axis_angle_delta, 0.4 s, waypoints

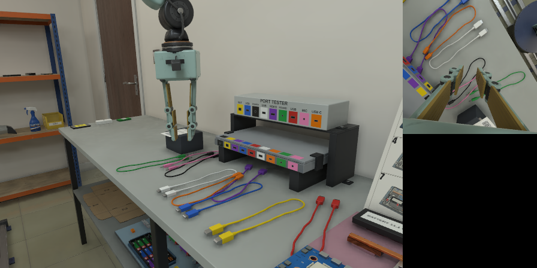R 702 -209 139, 0 0 -100, -71 70 0, 36. Camera 268 -917 343, 56 79 -25, 81 -59 -4

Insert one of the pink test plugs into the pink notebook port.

position: -0.1 4.1 -2.5; rotation: 0.01 0.00 -1.00 34.0; gripper: 3.7
